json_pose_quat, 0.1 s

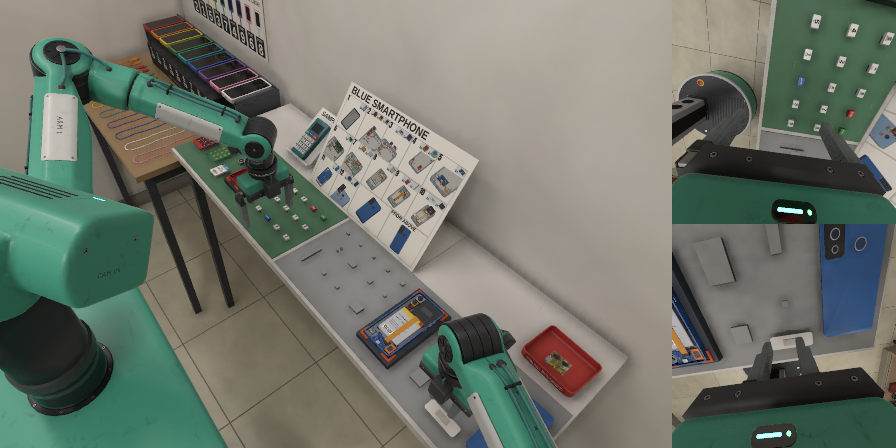R 501 -182 45, 0 0 -100, 1 -100 0, 34. L 486 387 86, 0 0 -100, 100 2 0, 110. Base. Camera 138 -329 839, 43 55 -71, 80 -61 1
{"right": {"position": [0.501, -0.182, 0.045], "rotation": [0.000, -1.000, -0.006, 0.000], "gripper": 0.034}, "left": {"position": [0.486, 0.387, 0.086], "rotation": [0.000, -0.701, -0.713, 0.002], "gripper": 0.110}, "base": [0.000, 0.000, 0.000]}

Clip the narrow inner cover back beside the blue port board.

{"right": {"position": [0.492, -0.193, 0.036], "rotation": [-0.001, -1.000, -0.006, 0.002]}}
